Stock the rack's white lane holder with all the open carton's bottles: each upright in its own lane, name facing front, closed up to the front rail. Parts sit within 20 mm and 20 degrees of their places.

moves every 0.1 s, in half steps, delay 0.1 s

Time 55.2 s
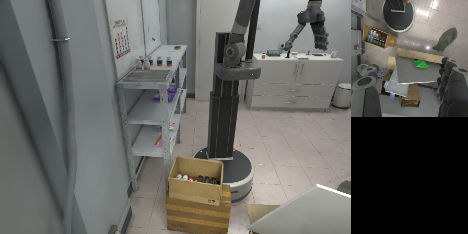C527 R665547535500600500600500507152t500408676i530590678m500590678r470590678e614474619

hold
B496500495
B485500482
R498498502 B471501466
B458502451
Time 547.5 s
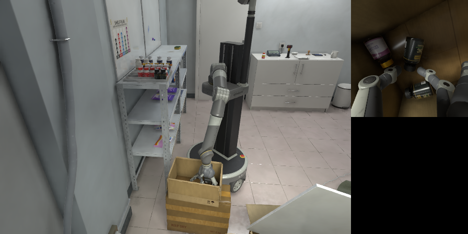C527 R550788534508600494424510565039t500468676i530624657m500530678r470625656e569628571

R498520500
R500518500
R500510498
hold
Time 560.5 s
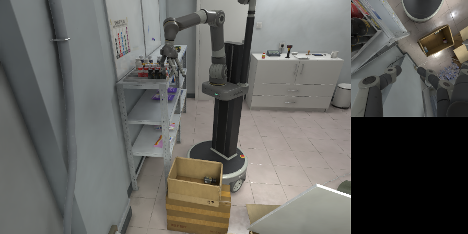C527 R485595588487599501569510429040t500467676i530625657m500530678r470624657e569517651

R554588424504486504500e503508460
R547598434504486504500
R541608441504486506500
R536614451504486506500
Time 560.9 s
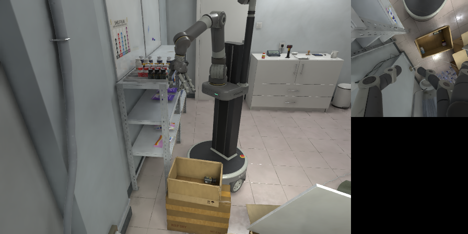C527 R497614571483599503576515437040t500467676i530625657m500530678r470624657e569519643

R534616455502486506500
R534616455502486506500
R532616454504486506500
R532618454504486506500e498538420
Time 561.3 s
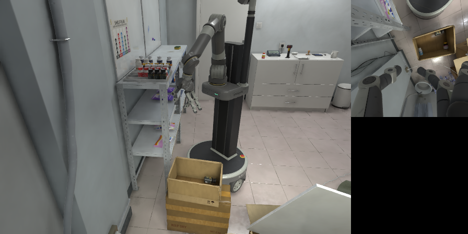C527 R505640560478597504581521445040t500467676i530625657m500530678r470624657e567524630

R532618454504486504500e503546416
R532616456504486504500
R532616456504486506500
R534616455504488506500
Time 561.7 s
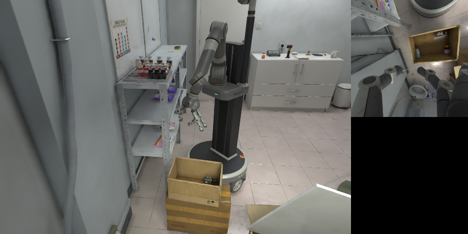C527 R512662551474596506585525453040t500467676i530625657m500530678r470624657e567534611

R534616455504488504500
R532618456504488504500
R532618456504488504500
R534618455504488504500
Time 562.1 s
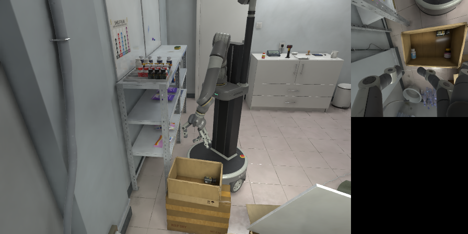C527 R520691540470595508588531463040t500467676i530625657m500530678r470624657e570550593

R534616455504488506500
R532616456504488506500e533606440
R527614460504488504500e528608450
R521612468504490502500e519604461
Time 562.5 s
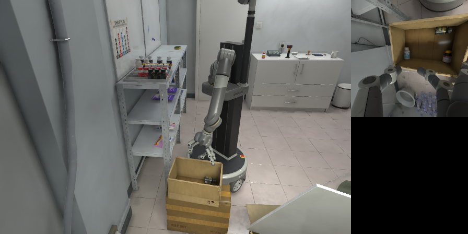C527 R528717530465593509589536472040t500467676i530625657m500530678r470624657e575573578

R512604481
R503596490
R498592496498498500500
R496590500
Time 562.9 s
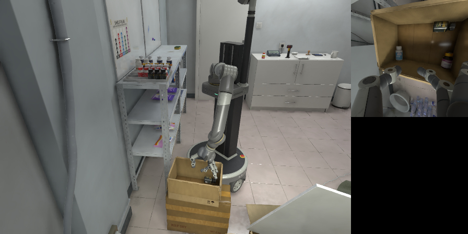C527 R532740526464593510590538477040t500467676i530625657m500530678r470624657e578594571

R498588502
R500582500
R514566495
R527546492
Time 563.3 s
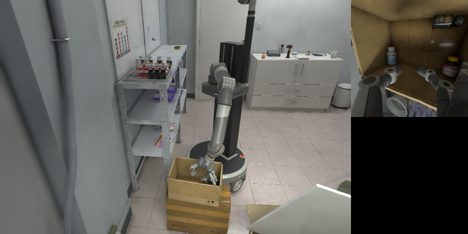C527 R532759525464593510590538477040t500467676i530625657m500530678r470624657e577612569

R520522496
hold
hold
hold
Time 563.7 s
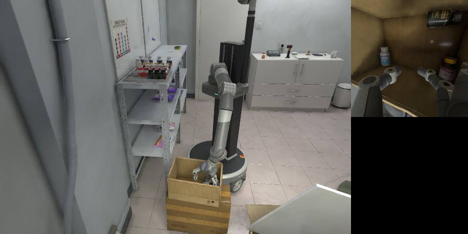C527 R536765524464593509590538477040t500467676i530624657m500530678r470624657e579618569

R500526500
R500552500
R498554502
R498538500
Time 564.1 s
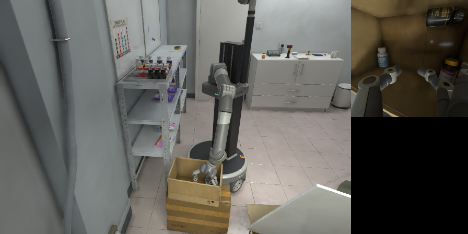C527 R536771525464593510590537477040t500467676i530624657m500530678r470624657e578624570

R492526501
R482518505
R467510509
R457504513
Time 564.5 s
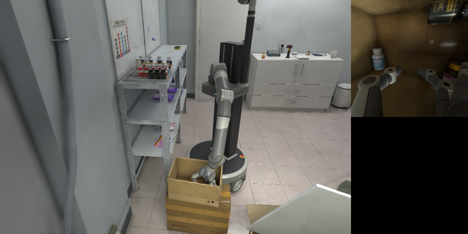C527 R534777525464593509590537477040t500467676i530624657m500530678r470625656e576631571

R451502514
R455498510r500498502
R484488505r500498502
R514478497
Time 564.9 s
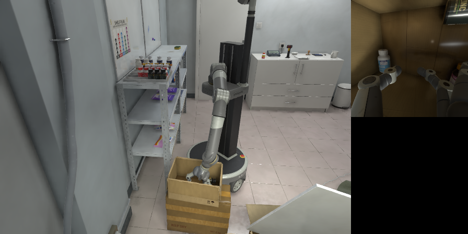C527 R525778527465593509590537477040t500467676i530624657m500530678r470625656e570631571

R547482488
R564496483r500501500
R549518488
R520536496
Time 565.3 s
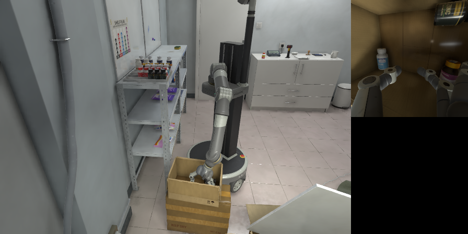C527 R530775526464593509590537477040t500467676i530624657m500530678r470624657e575628570

R494540504
R482530505
R469516508r500502498
R463506509r500501499
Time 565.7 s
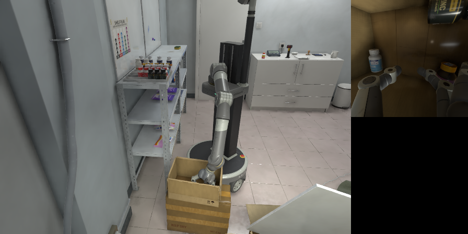C527 R533782525464593509590537477040t500467676i530624657m500530678r470624658e575637572

R465500509
R469494508
R478476504
R486454503
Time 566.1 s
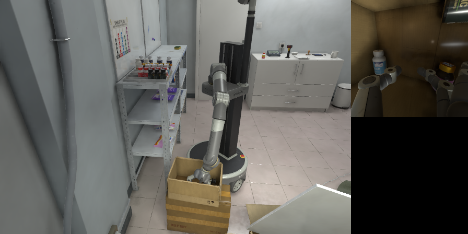C527 R526783527464593509590537477040t500467676i530624657m500530678r470624658e570637573

R494442502
R500446502
R500468500
R500490500
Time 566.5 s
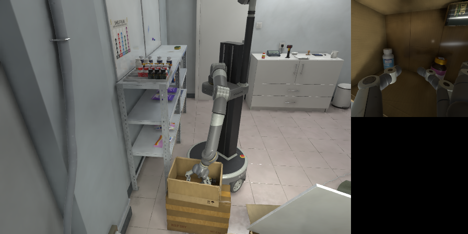C527 R524773527464593509590537477040t500467676i530624657m500530678r470623658e570624570

R500500502
hold
R500494500
R500472500e514472497
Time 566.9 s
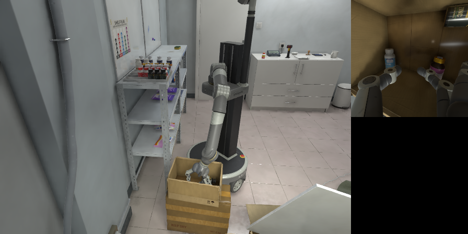C527 R524770528464593509590537477040t500467676i530624657m500530678r470623658e570623570

R500442500e515448493
R500414498
R498400500
R500394502500502502500
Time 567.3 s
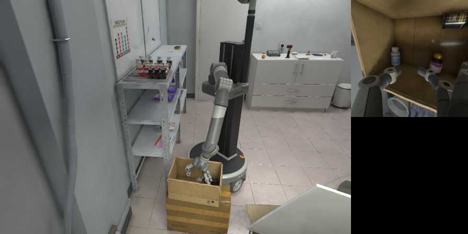C527 R524756527464593508590537477040t500467676i530624657m500530678r470623658e573611569

R502396500496508502500
R506428500486526505500
R508466501477542508500
R510488501471550510500
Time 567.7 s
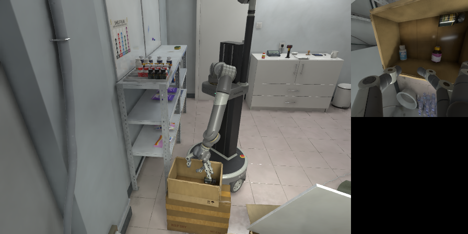C527 R525738528462593506585537462040t500467676i530624657m500530678r470623658e576592571

R510490501469550510500
R510490503469550508500
R510492501467550505500
R510494501465548505500
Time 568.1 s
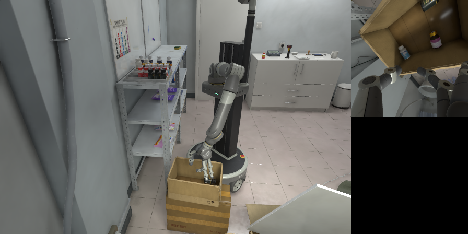C527 R527735527458591499561528426040t500467676i530624657m500530678r470623658e588591572

R510492503465546505500
R510492503466546503500
R508492501466548501500
R508492501466546501500
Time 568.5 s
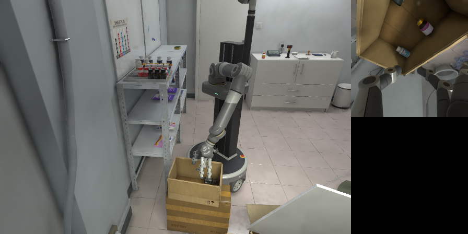C527 R529734527454588491529505404040t500467676i530624657m500530678r470623658e600591573

R510492503464546501500
R512492501462546499500
R510492501462544499500
R508494503464544497500
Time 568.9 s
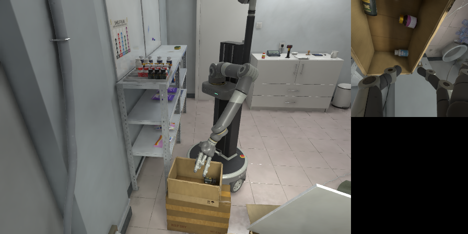C527 R531732527450585484493478403040t500467676i530624657m500530678r470623658e610593575

R510494501462544497500
R510494501462544495500
R510496501463542491500
R510502501465542483500
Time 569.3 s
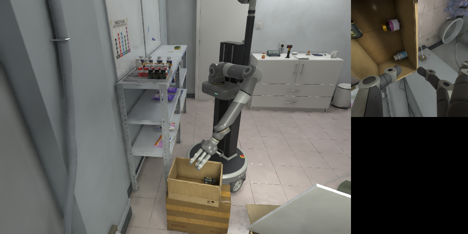C527 R533730527447582478460453421040t500467676i530624657m500530678r470623658e618596578

R510510501468540475500
R510514501470538470500
R510516501474538468500
R510514499477538466500
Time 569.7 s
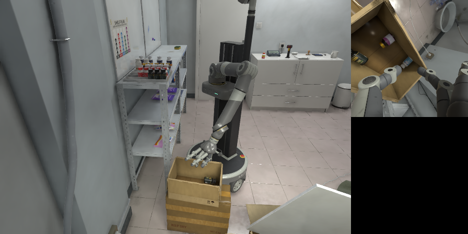C527 R535733528455585473430448451040t500467676i530624657m500530678r470623658e608589576

R512514499479538464500
R510514499479540462500
R510516499481540462500
R510514499483540463500
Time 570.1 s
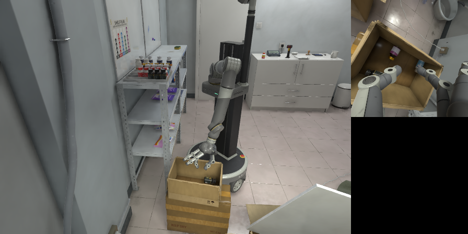C527 R538737528469590471408464484040t500467676i530624657m500530678r470623658e583581574

R512516499485540463500
R510516499487542463500
R510524499489538463500
R506550498492528473500
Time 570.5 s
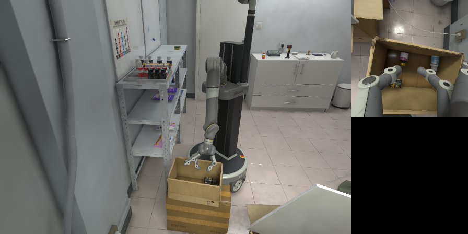C527 R541740527484593468402489518040t500467676i530624657m500530678r470623658e557581577

R502578500495516484500
R504590500
R502590502
R502590502
